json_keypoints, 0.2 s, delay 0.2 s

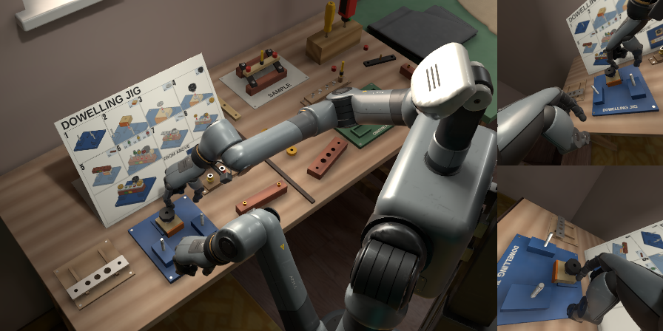R 597 67 62, 1 0 -100, 79 62 0, 28, tips 17 16 124, 26 78 125, 6 44 75, -13 40 66. L 442 248 125, 0 -1 -100, -99 -15 0, 9, tips 17 -29 123, 25 -64 125, 6 -44 75, -13 -41 66. Base. Camera 54 770 1226, 29 -58 -76, -89 -46 1
{"right": {"points": [595.9, 67.3, 182.1, 577.7, 52.0, 62.0, 615.6, 81.7, 62.2], "thumb": [16.9, 16.4, 123.6], "index": [26.4, 78.2, 125.2], "middle": [5.6, 43.8, 74.9], "ring": [-13.1, 40.2, 66.4]}, "left": {"points": [441.8, 248.6, 244.8, 427.5, 245.8, 124.8, 455.8, 250.0, 124.7], "thumb": [16.9, -28.8, 123.2], "index": [25.0, -63.8, 125.1], "middle": [5.6, -43.9, 75.1], "ring": [-13.2, -40.7, 66.4]}, "base": [0.0, 0.0, 0.000]}

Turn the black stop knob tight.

{"right": {"points": [574.2, 117.3, 182.3, 556.6, 102.2, 62.4, 592.8, 131.0, 62.3], "thumb": [17.5, 17.2, 123.9], "index": [25.8, 75.7, 124.9], "middle": [5.6, 43.8, 75.0], "ring": [-13.4, 40.9, 65.8]}, "left": {"points": [439.5, 250.7, 245.6, 425.2, 247.8, 125.6, 454.0, 252.1, 125.6], "thumb": [17.3, -28.7, 123.7], "index": [25.3, -63.5, 124.8], "middle": [5.6, -43.9, 74.5], "ring": [-13.4, -40.4, 66.2]}, "base": [-0.3, 0.0, 0.001]}
